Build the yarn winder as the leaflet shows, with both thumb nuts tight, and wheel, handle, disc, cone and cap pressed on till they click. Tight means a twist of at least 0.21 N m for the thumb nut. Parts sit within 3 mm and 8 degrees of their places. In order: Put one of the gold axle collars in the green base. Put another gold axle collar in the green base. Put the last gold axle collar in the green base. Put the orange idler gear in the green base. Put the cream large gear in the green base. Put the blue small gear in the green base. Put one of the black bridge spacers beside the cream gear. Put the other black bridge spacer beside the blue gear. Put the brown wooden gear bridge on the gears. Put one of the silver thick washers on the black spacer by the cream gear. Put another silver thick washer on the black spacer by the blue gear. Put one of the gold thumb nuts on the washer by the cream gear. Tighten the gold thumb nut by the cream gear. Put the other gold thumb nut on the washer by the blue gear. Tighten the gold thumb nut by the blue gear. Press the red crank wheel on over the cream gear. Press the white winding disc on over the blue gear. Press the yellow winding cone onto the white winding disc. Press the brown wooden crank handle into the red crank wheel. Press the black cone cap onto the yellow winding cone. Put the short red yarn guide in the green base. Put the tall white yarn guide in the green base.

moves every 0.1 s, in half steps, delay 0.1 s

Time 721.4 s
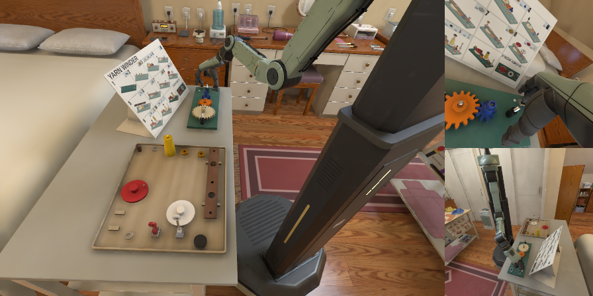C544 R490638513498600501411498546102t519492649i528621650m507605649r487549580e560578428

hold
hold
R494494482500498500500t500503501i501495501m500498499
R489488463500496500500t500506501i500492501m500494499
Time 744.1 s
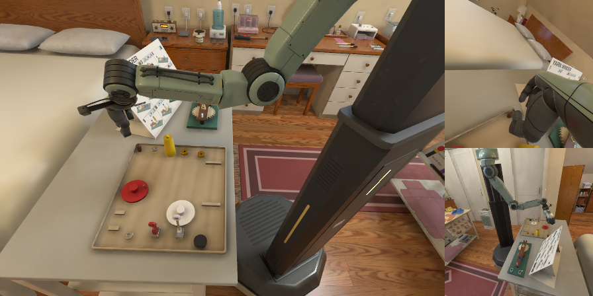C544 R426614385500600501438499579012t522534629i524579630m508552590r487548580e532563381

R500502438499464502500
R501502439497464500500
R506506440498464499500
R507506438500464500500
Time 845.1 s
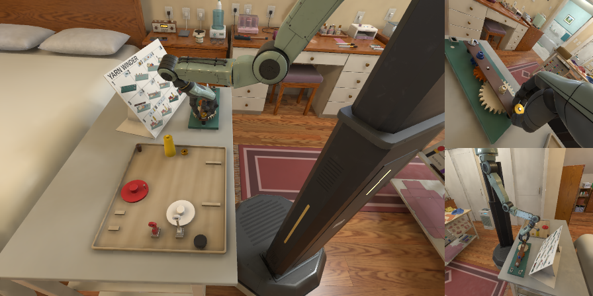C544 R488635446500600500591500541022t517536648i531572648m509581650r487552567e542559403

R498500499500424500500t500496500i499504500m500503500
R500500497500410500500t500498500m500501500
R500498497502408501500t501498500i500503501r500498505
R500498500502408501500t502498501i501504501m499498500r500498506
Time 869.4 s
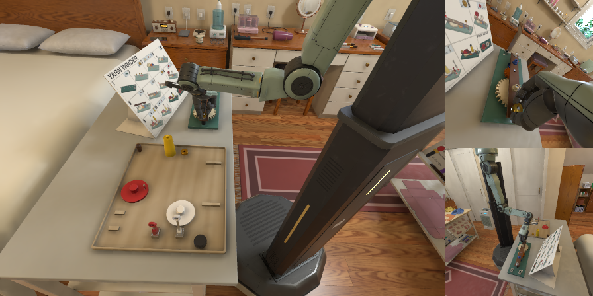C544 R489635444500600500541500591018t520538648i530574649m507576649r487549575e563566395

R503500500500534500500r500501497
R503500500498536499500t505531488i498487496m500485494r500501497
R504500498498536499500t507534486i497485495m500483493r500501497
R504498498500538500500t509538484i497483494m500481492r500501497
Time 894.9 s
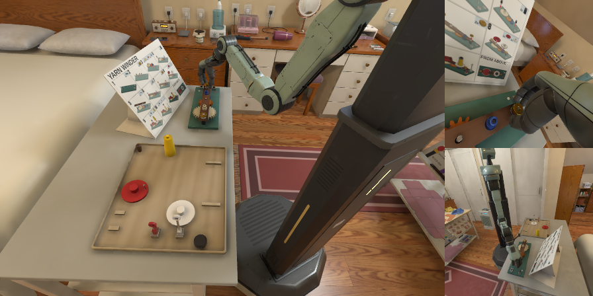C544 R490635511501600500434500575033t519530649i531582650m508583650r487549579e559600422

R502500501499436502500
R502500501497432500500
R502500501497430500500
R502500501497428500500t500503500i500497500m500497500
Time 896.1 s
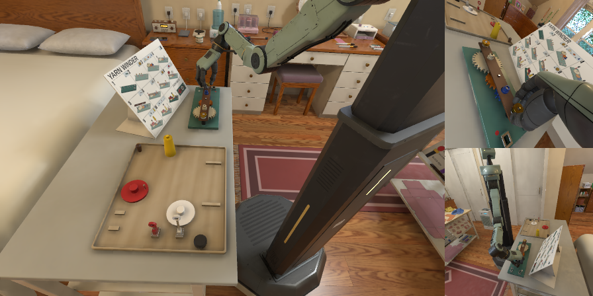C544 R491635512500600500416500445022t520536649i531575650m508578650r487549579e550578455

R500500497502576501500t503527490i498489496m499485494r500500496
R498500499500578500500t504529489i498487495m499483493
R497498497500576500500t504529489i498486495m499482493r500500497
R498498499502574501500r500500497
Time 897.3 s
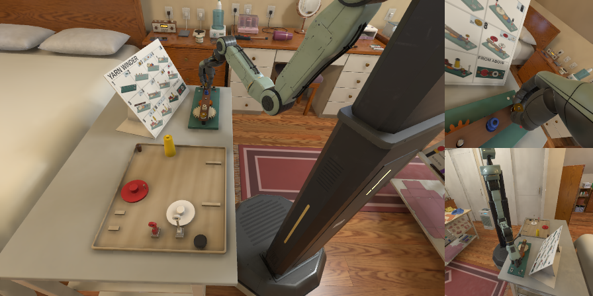C544 R490635511500600500448500586017t520539648i530573649m508577650r487551569e558600421

R499498502500566500500
R499498502501566498500
R499500502500568497500
R499500502498572499500t502526490
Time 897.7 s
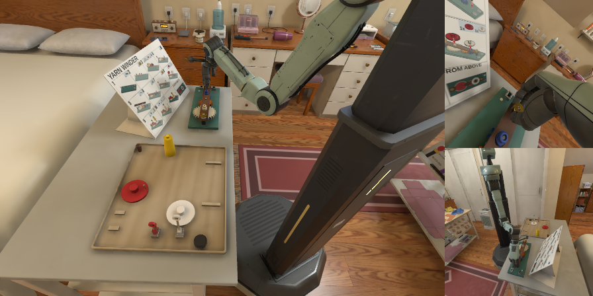C544 R490635512499600500496500600017t520539648i531573649m508577650r487551568e553599420

R500498503500574500500
R500498503500576500500
R500500503498578499500
R500500503498580499500t501520494i499492498m500489496
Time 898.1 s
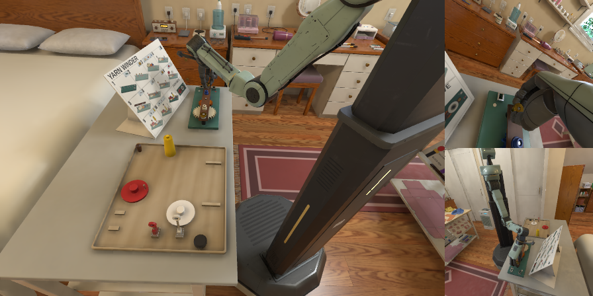C544 R490635512499600500551500586017t520539648i531573649m508577650r487551568e541593426

R502498504498576499500t500507498i500497499m500496499
R502498504498570499500t500499500i500501500m500501500
R503500503497564500500
R502498501497538500500t501500500i499502500
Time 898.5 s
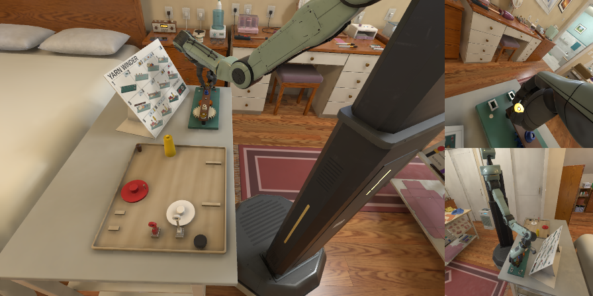C544 R490635513500600501590500544020t519537648i531573649m508578650r487551568e528580437

R502498501498512499500t501500500m500501500
R501500498t501499500i500503500m500502500
Rt502500499
Rm500501500
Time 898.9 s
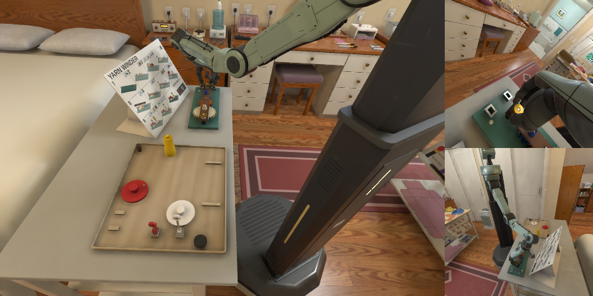C544 R490635513501600501596499528024t519534649i530576649m508579650r487551568e525574441

R500502500499500502500m500499500
R500502500499484502500t500496500i500503500m500502500r500499502
R500500500500456500500t500495500i500504500r500498506
R500500497500438500500t499496501r500499506
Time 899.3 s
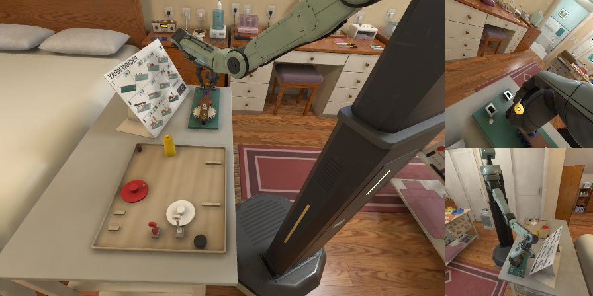C544 R490635513500600500594500533026t521534648i531578649m508580650r487551568e526576440

R500500497500430500500r500499507
R500500497502424501500r500499506
R500500497502420501500i500501501r500499505
R501500498502422501500r500499503
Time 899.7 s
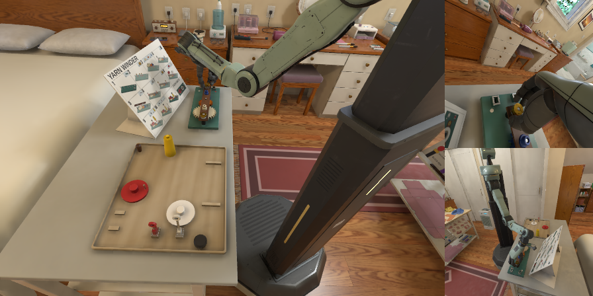C544 R490635512500600499565500576033t520530649i531581649m508582650r487549576e536589430

R501500498502424501500
R501502498502426501500r500500501
R501502498502428501500
R501500498499432502500
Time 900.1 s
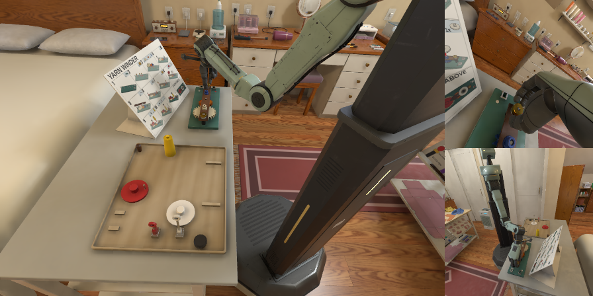C544 R490635512501600500511500599033t520530649i531582650m508582650r487548579e549597422

R501500498499434502500
R502500501500434503500
R502500501500436503500
R501500498499438502500
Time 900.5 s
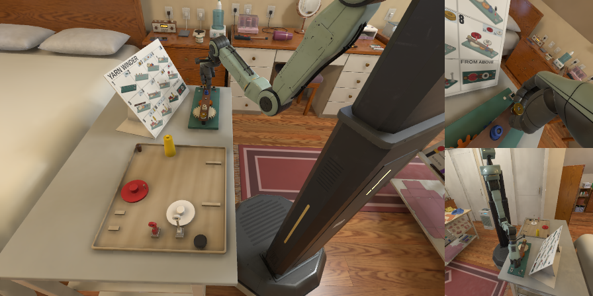C544 R490635512501600500460500592033t520530649i531582650m508582650r487549580e557600420

R501502498499436502500
R502500501499436502500
R502500501499438502500
R502500501499434502500
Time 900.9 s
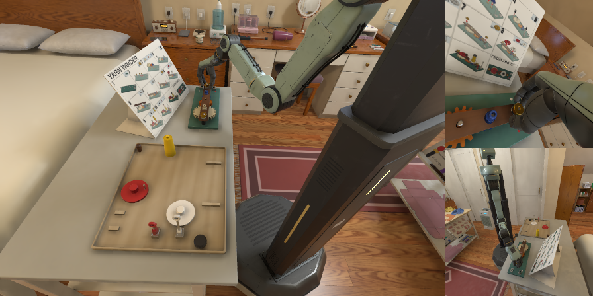C544 R490635511501600501421500562033t520530649i531582650m508582650r487549580e559599425

R503500500497430500500
R503498503497430500500t500503500i500497500m500497500
R503500503497428500500t500504499i500497499m500498499
R502500501497424500500t500510498i500494498m500495498r500500498
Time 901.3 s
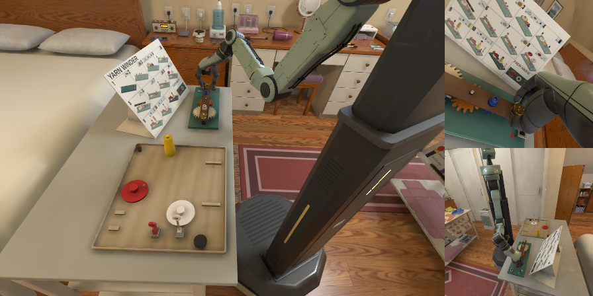C544 R491635511500600501401500514032t520530649i531582650m508582650r487549580e558594436

R502498501497424500500t500503500i500496500m500497500r500499500
R500498503497426500500t500502501i500497501m500496501r500500501
R502498501497428500500t499496501i500498501m500502501r500500501
R501498498498462499500t499500500i500499500m500499500
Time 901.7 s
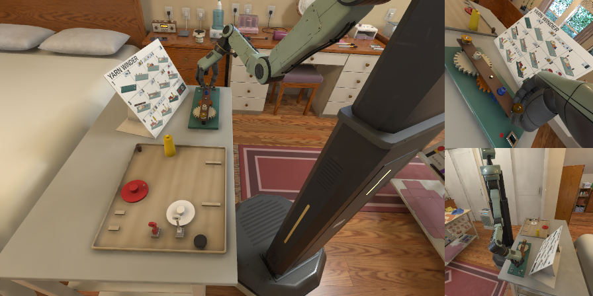C544 R491635512500600501409500458023t520536649i531577650m508579650r487548579e552583451

R500498500498522499500t501512497i499494498m500494497r500500498
R501498498498560499500t502525492i498488496m500487495r500500496
R500498497500572500500t504531488i498485494m500484493
R498498499502576501500t504528489r500500496
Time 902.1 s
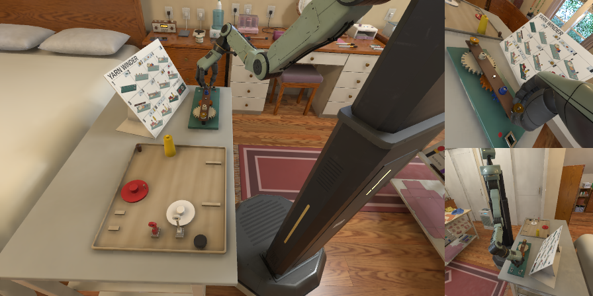C544 R491635512500600500408500462019t519538648i530574650m508578650r487548578e553583450

R498498499502578501500i498486495m499483493r500500497
R498498499500576500500r500500497
R498498499500572500500r500501497
R498498499502570501500r500501497
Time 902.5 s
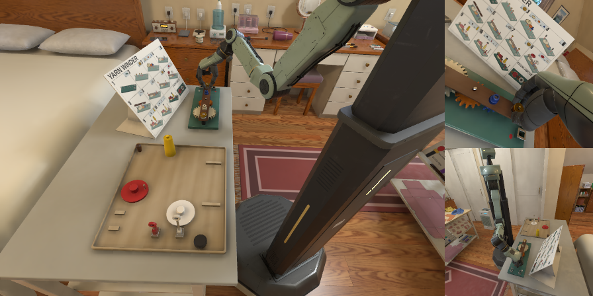C544 R491635511500600499402500519017t519539648i531573649m508578650r487548574e558594435

R498498499503566500500
R497498500501564498500r500501497
R497498500500564500500
R497498500502564501500
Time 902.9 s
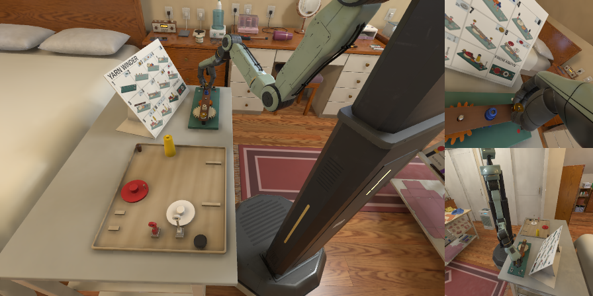C544 R490635511500600499424501565017t519539648i531573649m508577650r487550570e559599424

R499498502501564498500r500501498
R499498502501564498500
R499498502501564498500
R499498502500566500500
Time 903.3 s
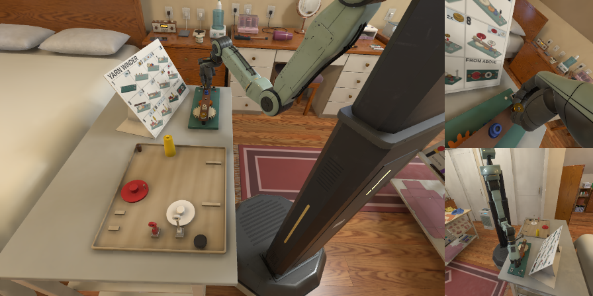C544 R490635511500600500465500594017t520539648i531573649m508577649r487551568e557600420

R499498502500568500500
R499498502498570499500
R499498502498572499500
R500498503500574497500
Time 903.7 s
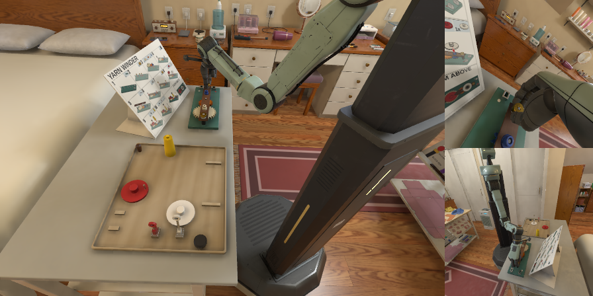C544 R490635512499600500517500599017t520539648i531573649m508577649r487551567e549597422

R500498503500578497500
R500498503500580500500
R500498503500578500500t501515496i499493498m500492497
R500498503498572499500t501500500i500501500m500499500
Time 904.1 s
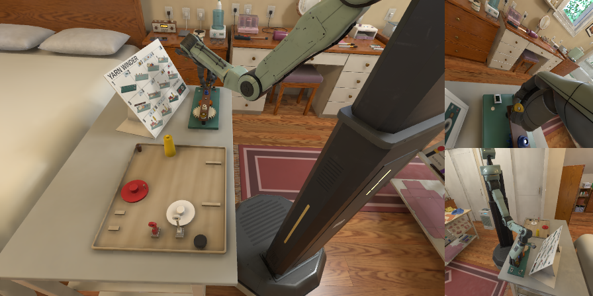C544 R490635512500600500569500572017t520538648i531573649m508577649r487551567e536588430

R500498503497568500500t500499500m500501500
R502498501497552500500i500501500
R502498501498524499500t501500500i500501500m500500499
Rt501500500i500502500m500501500
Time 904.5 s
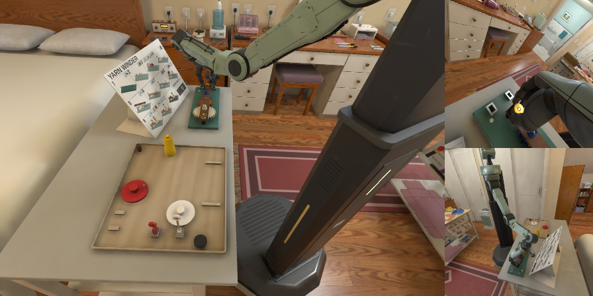C544 R490635513500600501595500531022t519536648i531574649m508579650r487551567e525575441

R501500498499500502500t501499500i500502500m500502500
Rt501500499
Rm500500499
Rm500499500
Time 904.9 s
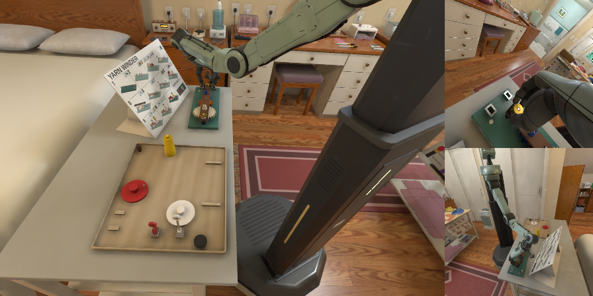C544 R490635513500600500596500528025t520534648i531576649m508580650r487551567e525575441

R500500500500496500500t500498500i500502500m499500500
R498500499500472500500t500496500i500505500m500502500r500498505
R498502499500444500500m500502500r500499506
R500500497500432500500t500497501i500504501r500499506
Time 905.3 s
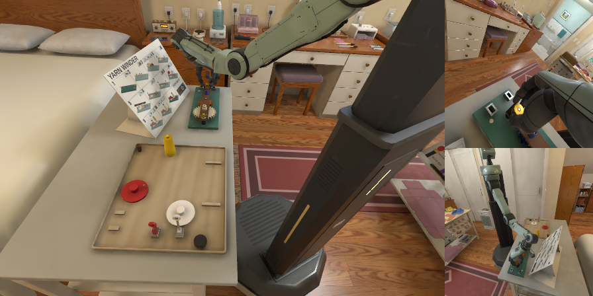C544 R490635513500600500593500537027t520533648i531578649m507580650r487551568e526577439

R500500497500426500500r500499507
R501500498502422501500r500499506
R501500498502420501500r500499505
R501500498502422501500
